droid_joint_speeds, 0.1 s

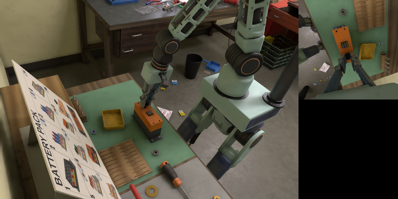R joints 19 9 0 137 -7 24 77, 364 -128 125, 14 -10 -99, 99 0 14, 17. Torso joints 371. Base. Camera 790 469 795, -44 -60 -67, -85 51 11

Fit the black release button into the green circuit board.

[0.21, 0.05, 0.10, 0.02, 0.29, -0.08, -0.36, 0.93, 0.000, 0.000, 0.000, 0.00]
